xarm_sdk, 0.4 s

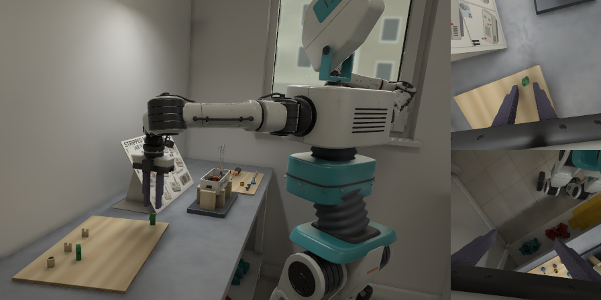R 319 -320 309, 0 0 -100, 0 100 0, 128. L 389 461 87, 0 1 -100, -80 -60 0, 32. Base. Camera -560 860 486, 79 -57 -20, -58 -82 6
right.set_servo_cartesian([319.3, -320.1, 308.6, 180.0, 0.0, 179.9])
right.set_gripper_position(850)
left.set_servo_cartesian([388.5, 460.6, 87.3, -179.7, 0.2, -53.3])
left.set_gripper_position(215)
base.move(0.0, 0.0, 0.0)

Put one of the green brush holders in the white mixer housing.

left.set_servo_cartesian([389.8, 459.0, 85.7, -180.2, 0.1, -80.8])
